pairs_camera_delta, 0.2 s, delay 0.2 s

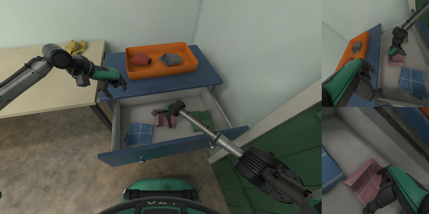R 43 74 739, 3 71 71, -20 -69 70, 72, tips 15 -12 123, 15 105 123, 7 43 74, -10 41 67, -21 39 60. L -185 -62 503, -2 60 80, -77 50 -39, 28, tips 15 -17 124, 15 -77 126, 6 -44 74, -10 -40 66, -21 -39 59. Base. Head 0 45. Camera 1254, 0 -58 -81

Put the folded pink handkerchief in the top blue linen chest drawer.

R: position x=+0 y=+4 z=+4 grip=+1 thumb thumb_x=+0 thumb_y=+0 thumb_z=+0 index index_x=+1 index_y=+1 index_z=+0 middle middle_x=+0 middle_y=+0 middle_z=+0 ring ring_x=+0 ring_y=+0 ring_z=+0 little little_x=+0 little_y=+0 little_z=+0 | L: grip=-1 thumb thumb_x=+0 thumb_y=-1 thumb_z=+0 index index_x=+0 index_y=+0 index_z=+0 middle middle_x=+0 middle_y=+0 middle_z=+0 ring ring_x=+0 ring_y=+0 ring_z=+0 little little_x=+0 little_y=+0 little_z=+0 | base forward=+0 left=+0 turn_left=+0.0
